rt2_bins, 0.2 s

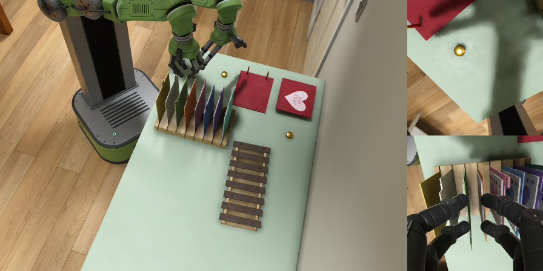R 534 46 235, 8 7 -99, 82 56 10, 12, tips 18 -14 147, 18 14 146, -18 14 146, -18 -14 146. L 478 245 137, 0 0 -100, 0 -100 0, 126, tips 18 101 127, 18 -100 130, -18 -100 130, -18 100 130. Base. Camera 1210 -461 1219, -39 35 -85, 60 80 6

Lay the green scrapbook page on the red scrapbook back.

0 123 128 126 122 133 135 229 128 128 128 128 128 128 128 128 128 128 128 128 128 128 128 128 128 128 0 128 128 128 128 128 128 128 128 128 128 128 128 128 128 128
